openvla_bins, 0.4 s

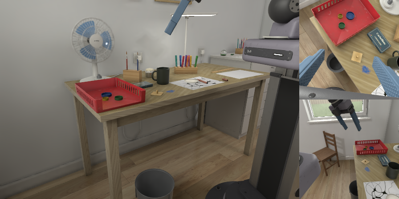R 76 -263 716, -47 77 44, 16 -42 90, 105. Camera 932, -1 -94 -33

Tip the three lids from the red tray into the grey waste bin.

87 159 157 132 164 158 132
